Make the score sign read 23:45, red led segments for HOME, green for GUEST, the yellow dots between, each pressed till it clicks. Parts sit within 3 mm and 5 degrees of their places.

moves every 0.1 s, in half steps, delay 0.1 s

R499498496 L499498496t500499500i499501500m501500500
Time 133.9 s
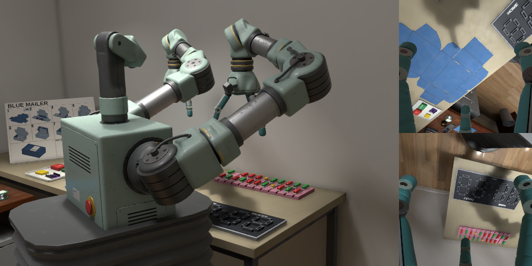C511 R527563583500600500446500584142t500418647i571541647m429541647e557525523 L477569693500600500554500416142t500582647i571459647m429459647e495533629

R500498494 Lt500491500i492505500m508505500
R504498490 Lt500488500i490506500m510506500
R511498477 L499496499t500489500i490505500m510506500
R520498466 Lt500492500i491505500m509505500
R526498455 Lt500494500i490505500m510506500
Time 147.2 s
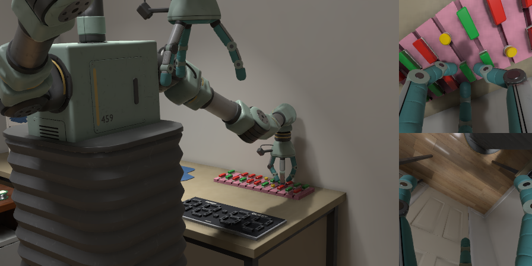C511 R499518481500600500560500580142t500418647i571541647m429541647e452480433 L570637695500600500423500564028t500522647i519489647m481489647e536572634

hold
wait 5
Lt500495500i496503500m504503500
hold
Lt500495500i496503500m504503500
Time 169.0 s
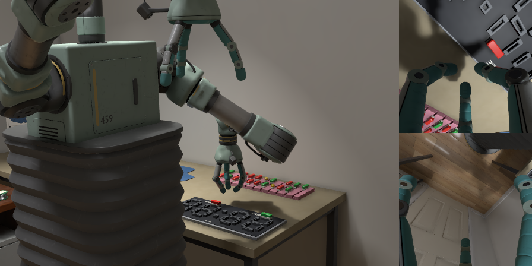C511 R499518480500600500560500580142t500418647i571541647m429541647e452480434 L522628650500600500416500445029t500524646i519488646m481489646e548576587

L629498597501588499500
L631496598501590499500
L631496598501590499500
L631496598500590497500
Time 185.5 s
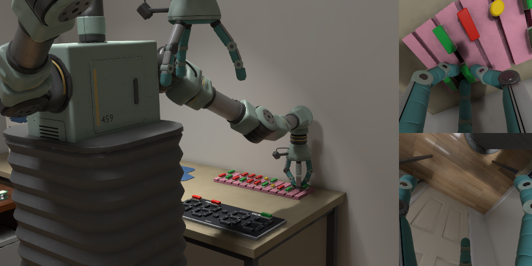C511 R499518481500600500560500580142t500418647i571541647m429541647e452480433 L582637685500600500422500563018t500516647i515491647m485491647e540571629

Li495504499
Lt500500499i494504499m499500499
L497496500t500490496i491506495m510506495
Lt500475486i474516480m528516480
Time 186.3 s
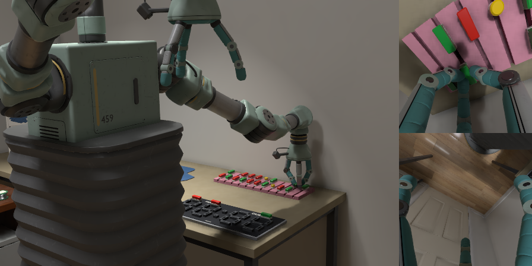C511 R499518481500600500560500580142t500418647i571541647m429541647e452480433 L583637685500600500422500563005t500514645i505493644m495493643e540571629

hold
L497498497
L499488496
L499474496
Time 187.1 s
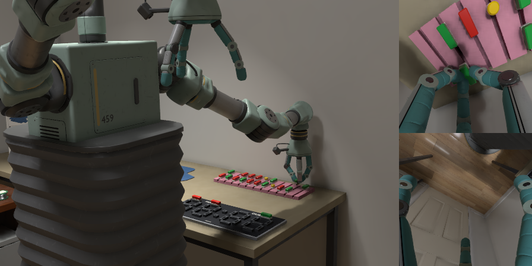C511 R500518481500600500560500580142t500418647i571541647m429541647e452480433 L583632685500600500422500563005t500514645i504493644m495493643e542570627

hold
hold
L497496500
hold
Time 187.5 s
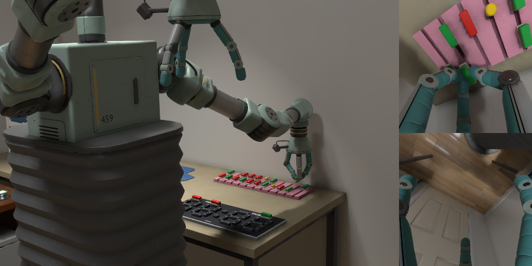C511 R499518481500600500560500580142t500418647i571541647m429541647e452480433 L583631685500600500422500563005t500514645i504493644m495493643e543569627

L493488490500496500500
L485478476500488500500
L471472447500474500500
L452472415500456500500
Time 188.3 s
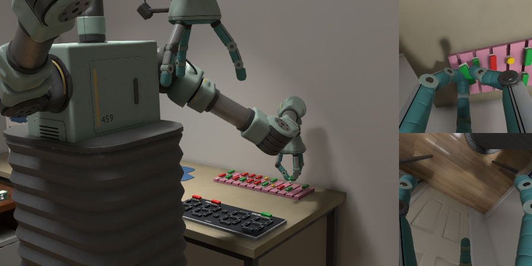C511 R500518480500600500560500580142t500418647i571541647m429541647e452480433 L572626665501600500405500531005t500514645i504493644m495493643e548574603

L416498347499418501500
L416498347499418501500
L416498347499418501500
L416498347499418501500e466476340
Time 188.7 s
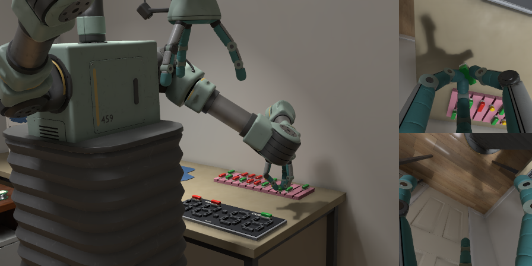C511 R499518480500600500560500580142t500418647i571541647m429541647e452480434 L559626640501600500401501486005t500514645i504493644m495493643e549574575

L418498348499418501500
L416498350499418501500
L422500358499424501500
L431504379499436501500
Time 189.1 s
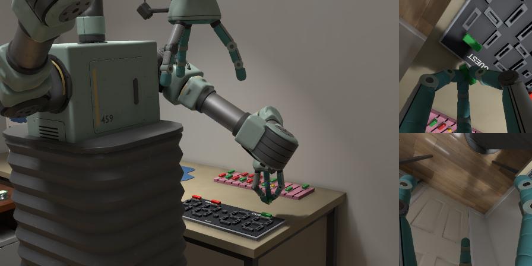C511 R499518480500600500560500580142t500418647i571541647m429541647e452480434 L546626615501600500418501443005t500514645i504493644m495493643e543569549

L450510409500452500500
L469512446499470501500
L483512474
hold
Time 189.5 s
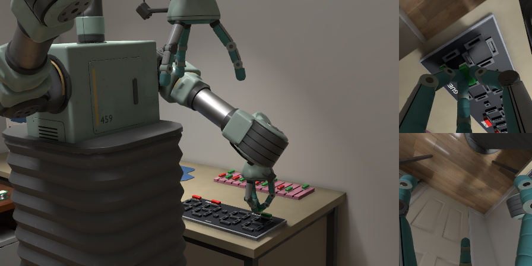C511 R499518480500600500560500580142t500418647i571541647m429541647e452480434 L538628600501600500436500423005t500514645i504493644m495493643e534563532

hold
hold
hold
L499498501
hold
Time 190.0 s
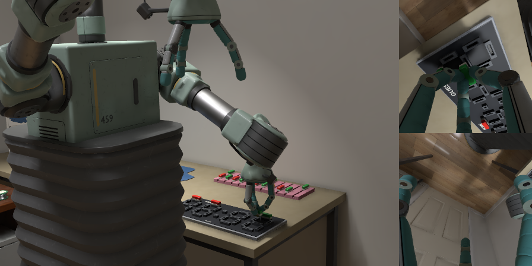C511 R499518480500600500560500580142t500418647i571541647m429541647e452480434 L538629600500600499437500422005t500514645i504493644m495493643e534563531

L500506500
L501514499
L501522499
L501524499
L500520500
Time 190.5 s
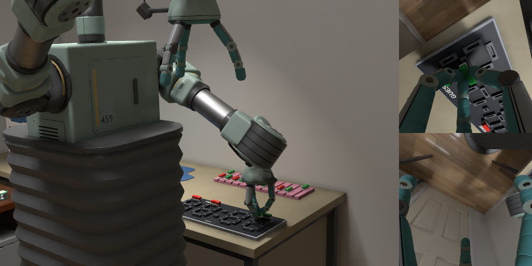C511 R499518480500600500560500580142t500418647i571541647m429541647e452480434 L538631600500600499437500422005t500514645i504493644m495493643e533564531

L499516501
L499514501
L497512500
hold
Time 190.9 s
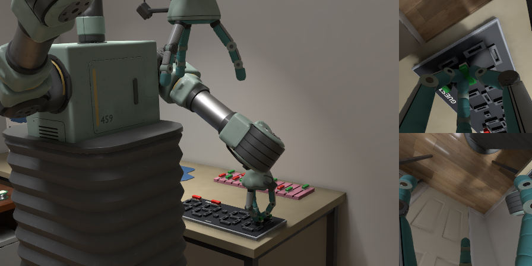C511 R499518480500600500560500580142t500418647i571541647m429541647e452480434 L538634600500600499437500422005t500514645i505493644m495493643e532566532

Lt500464473
L499506501
hold
hold
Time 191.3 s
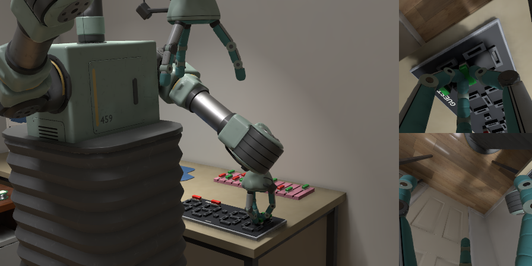C511 R499518480500600500560500580142t500418647i571541647m429541647e452480434 L538635600500600499437500422005t500514645i505493644m495493643e531567532

L499510501
L499520501
L499530501
L499536501i465525458
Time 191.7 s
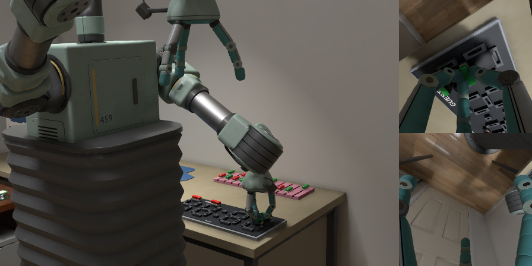C511 R499518480500600500560500580142t500418647i571541647m429541647e452480434 L538636600500600500437500422005t500514645i504493644m495493642e531567532

L499536501
L499534501
L500518503
L500504503
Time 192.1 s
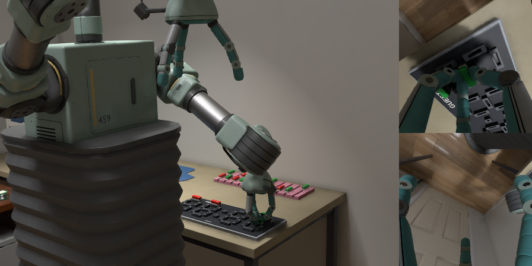C511 R498518480500600500560500580142t500418647i571541647m429541647e452480434 L538637600501600500437500422005t500513644i504492643m496492642e531568532

L500496503
L500492503e493502493
Le492504494
hold
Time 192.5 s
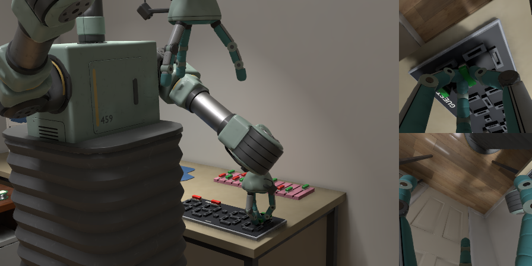C511 R500518480500600500560500580142t500418647i571541647m429541647e452480434 L538636600500600499437499422005t500513645i504492644m496492642e531567532

L499492501501500499500t500465473
hold
L500494503i465525457
hold
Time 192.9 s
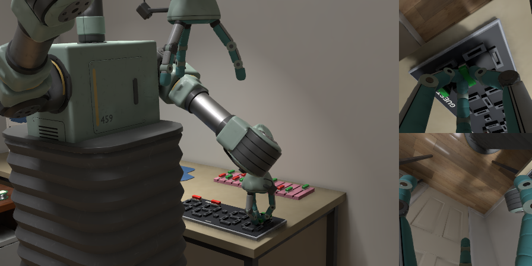C511 R499518480500600500560500580142t500418647i571541647m429541647e452480434 L538636600500600500437500422005t500513645i505492644m496492642e530568531

Lt500480489i479515482m520514484
Lt500499500i499500500m501500500
L499496501t500501500i501499500m499499500
Lt500502499i502499500m498499500
L499488501t500502499i502499499m498499499
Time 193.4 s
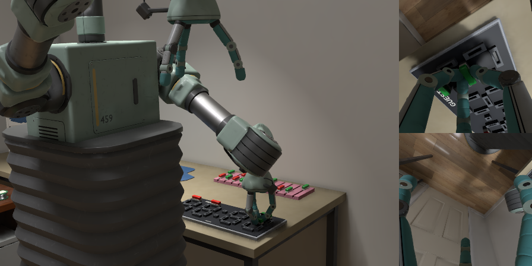C511 R499518480500600500560500580142t500418647i571541647m429541647e452480434 L538636600500600500437500422009t500516646i506491645m494491644e530568532

L497468500t500506500i509496500m493497501
L503454509500506500500t500508500i510497501m491498502
L511450523500512500500t500506501i510498502m490498503
L527460550500528500500t500501501m493499503
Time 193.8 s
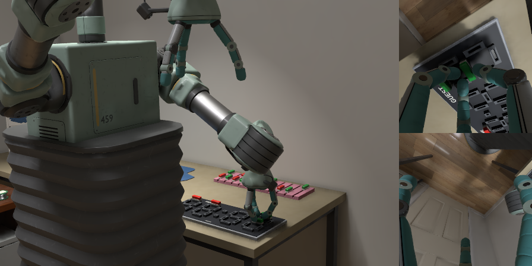C511 R499518480500600500560500580142t500418647i571541647m429541647e452480434 L539632600500600500437500423021t500522646i513488645m488489644e532566531

L548474582500544500500i504500501m495500502
L566488609500562500500m497500501
L578496628500570500500
L583498635500576500500
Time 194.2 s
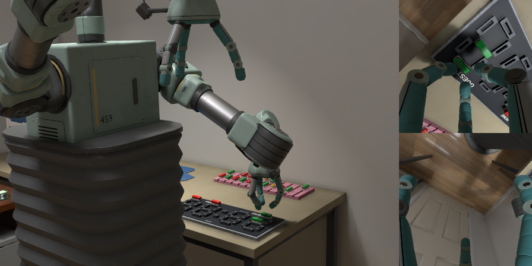C511 R499518480500600500560500580142t500418647i571541647m429541647e452480434 L545627610500600500422500438029t500523647i519488646m481489647e539567542

L583496638500576500500
L581496636500578497500
L581496636500576497500
L581496633500576497500
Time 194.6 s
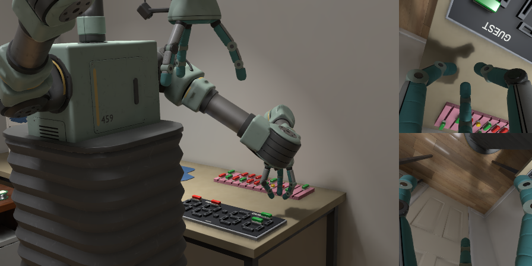C511 R500518481500600500560500580142t500418647i571541647m429541647e452480434 L559628633499600500403499476030t500523647i520488646m480488647e547572565

L583496635501576499500
L583496635501576499500
L583496635501576499500
L578500628500572497500
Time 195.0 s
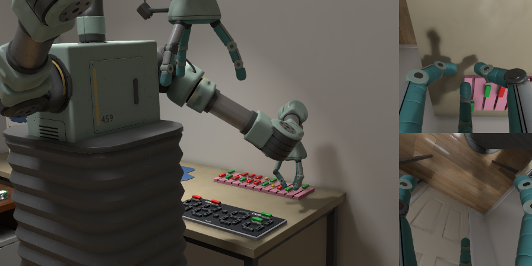C511 R499518481500600500560500580142t500418647i571541647m429541647e452480434 L573628655499600500402499519030t500523647i520488646m480488647e550574590

L571506615500566497500
L557512595500556497500
L539514565500540497500
L522512537500522497500
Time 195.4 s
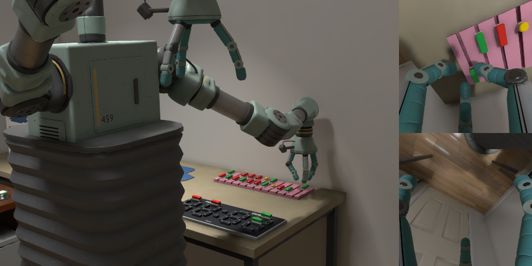C511 R499518481500600500560500580142t500418647i571541647m429541647e452480433 L586629675499600500417499555030t500523647i520488646m480488647e548569616

L510508516500510497500
hold
hold
hold
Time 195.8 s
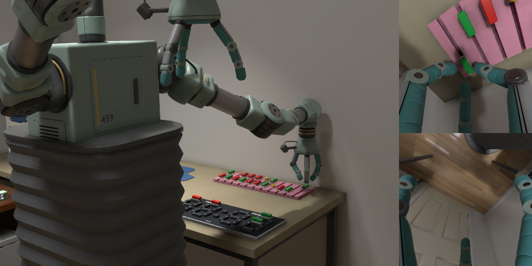C511 R499518481500600500560500580142t500418647i571541647m429541647e451480433 L589631680499600499423500564030t500523647i520488646m480488647e545567625

hold
L497514497500498500500
L499532496
L497538494500498500500
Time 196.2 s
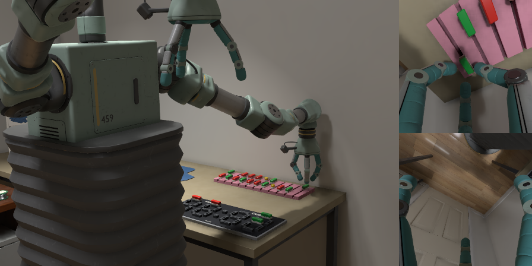C511 R499518481500600500560500580142t500418647i571541647m429541647e452480433 L589632680500600500423500564030t500523647i520488646m480488647e545567626

L499530496
L497516497
hold
hold
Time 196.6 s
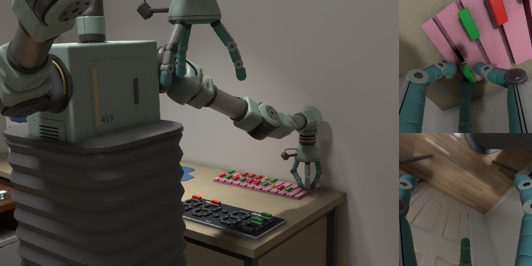C511 R499518481500600500560500580142t500418647i571541647m429541647e452480433 L589637679499600499422500563030t500523647i520488646m480488647e543568627

hold
Lt500496500i497502500m504502500
Lt500495500i496503500m505503500
Lt500495500
Lt500495500i496503500m505503500
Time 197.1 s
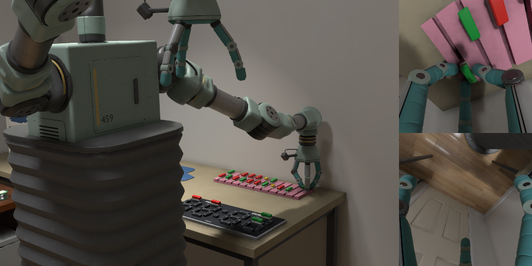C511 R499518481500600500560500580142t500418647i571541647m429541647e452480433 L589638679500600500422500563023t500519647i517490647m483490647e543568627

Lt500495500i496502500m505503500
Lt500499500i496503500m505503500
Lt500501499i495503499m500501499
Lt500501499i495504499
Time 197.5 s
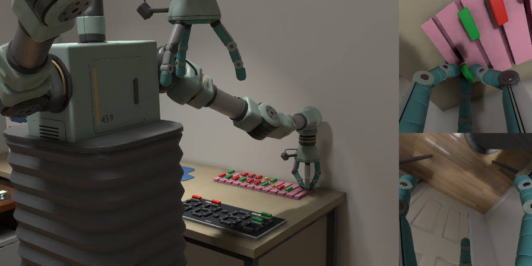C511 R499518480500600500560500580142t500418647i571541647m429541647e452480433 L589637679500600500422500563017t500517647i514491647m487492648e543568627

Li495503499m499500499
Lt500498499i499501499m502501499
Lt500483492i482511487m520512488
Lt500470481i467520469m535521470
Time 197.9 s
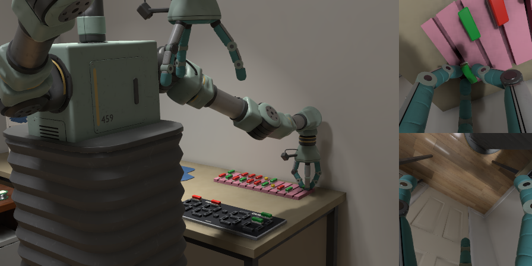C511 R499518481500600500560500580142t500418647i571541647m429541647e452480433 L589638679500600500422500563015t500518647i511493647m487492646e543568627

L497498500t500462471i461524454m540524455
L497502500i465523459m535523459
L497508500t500464473i466523460
L496504499
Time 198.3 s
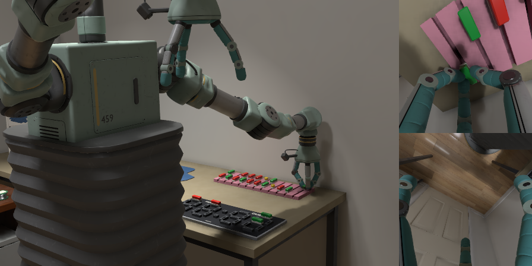C511 R499518481500600500560500580142t500418647i571541647m429541647e452480433 L589638679500600500422500563005t500515645i504494643m495494643e543568628

L496498499t500465474
L497488497
L497476497
L497458497
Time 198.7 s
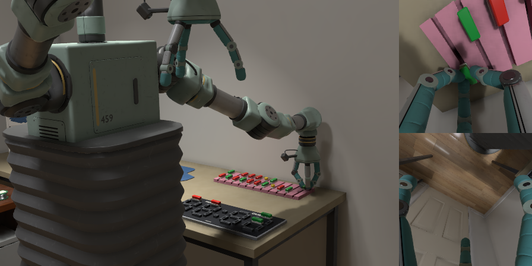C511 R499518481500600500560500580142t500418647i571541647m429541647e452480433 L589638679500600500422500563005t500515645i504494643m495494643e543568628

L496450499
L496458499
hold
hold
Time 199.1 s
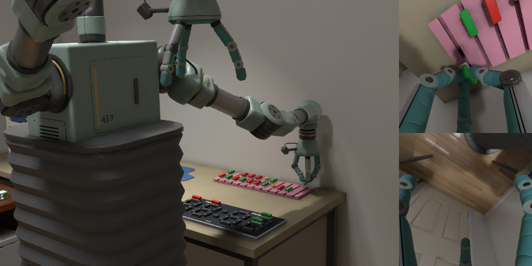C511 R499518480500600500560500580142t500418647i571541647m429541647e452480433 L589631679500600500422500563005t500515645i504494643m495494643e545567625

hold
hold
L489484486500492500500
L476470467501484499500
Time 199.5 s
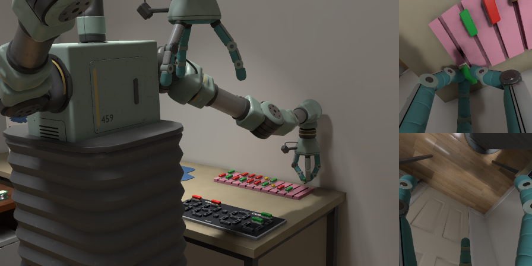C511 R500518481500600500560500580142t500418647i571541647m429541647e452480433 L589631679500600500422500563005t500515645i504494643m495494643e545567625

L457466436501468499500
L440472411500458500500
L424482386499446501500
L415490374499440501500
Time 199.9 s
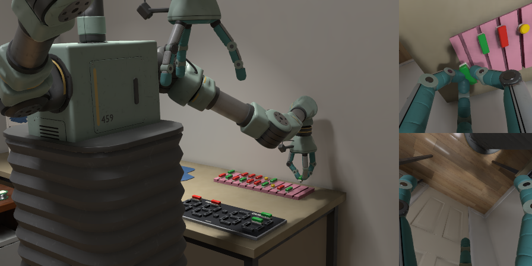C511 R499518480500600500560500580142t500418647i571541647m429541647e451480433 L583627670500600500413500549005t500515645i504494643m495494643e548571611

L408496364499434501500e500524335
L405498361499432501500
L403498359499430501500
L405498361499432501500
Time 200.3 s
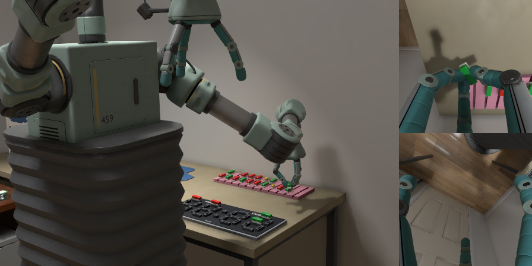C511 R499518480500600500560500580142t500418647i571541647m429541647e452480434 L568626648501600500401501514005t500515645i504494643m495494643e549575584

L405498361500432503500
L405498361500432503500
L405498361499430501500
L405496361499432501500e442468355
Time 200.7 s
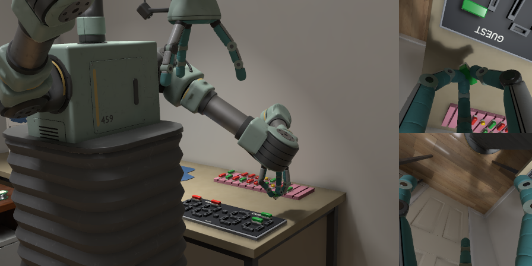C511 R499518480500600500560500580142t500418647i571541647m429541647e452480434 L553626625501600500403501476005t500515645i504494643m495494643e545573559

L406496362499432501500
L408498364499434501500
L416502378499440501500
L430508398499450501500
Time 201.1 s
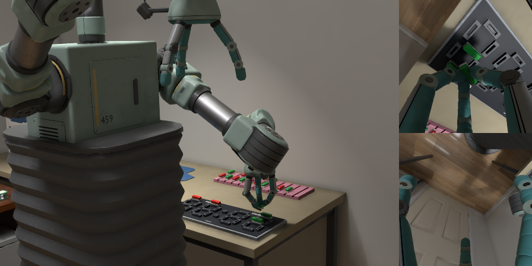C511 R499518480500600500560500580142t500418647i571541647m429541647e452480434 L538626602501600500419500441005t500515645i504494643m495494643e535568536

L451512433499466501500
L472514463500480500500
hold
L497506497
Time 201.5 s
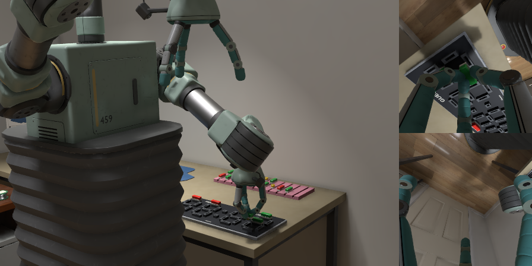C511 R499518480500600500560500580142t500418647i571541647m429541647e452480434 L530628591501600500432500426005t500515645i504494643m495494643e525562523

L499502501499500501500
hold
L499498501
hold
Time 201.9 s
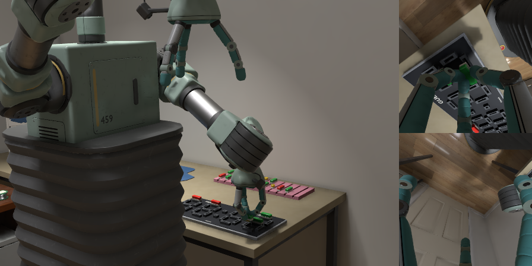C511 R499518480500600500560500580142t500418647i571541647m429541647e452480434 L530629591500600500433500426005t500515645i504494643m495494643e524563522

L499500501
L501508501
L501516501
L503522500
L500522500
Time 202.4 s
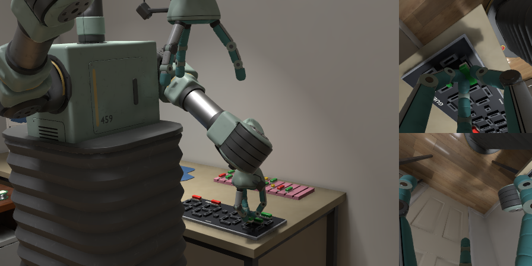C511 R499518480500600500560500580142t500418647i571541647m429541647e452480434 L531631591500600499433500426005t500515645i504494643m495494643e524563523

L500518500
L499516501
L499512501
L499510501
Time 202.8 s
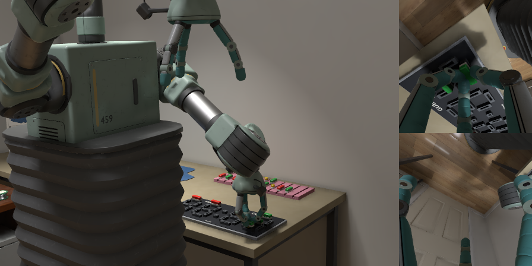C511 R499518480500600500560500580142t500418647i571541647m429541647e452480434 L531634591500600500433500426005t500515645i504494643m495494643e523565523

L499506501
hold
hold
hold
